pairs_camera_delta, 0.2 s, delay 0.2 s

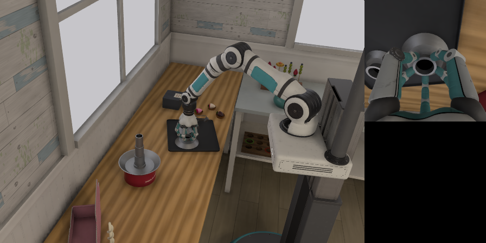R 27 82 2073, -5 84 54, -85 25 -47, 46, tips 0 -33 146, 30 -10 146, 18 24 146, -18 25 146, -31 -10 146. Base. Camera 2004, 5 -84 -53

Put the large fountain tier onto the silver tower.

position x=+0 y=-19 z=-14 grip=-16 thumb thumb_x=+0 thumb_y=+18 thumb_z=-8 index index_x=-23 index_y=+8 index_z=-12 middle middle_x=-16 middle_y=-20 middle_z=-13 ring ring_x=+16 ring_y=-21 ring_z=-12 little little_x=+24 little_y=+8 little_z=-11
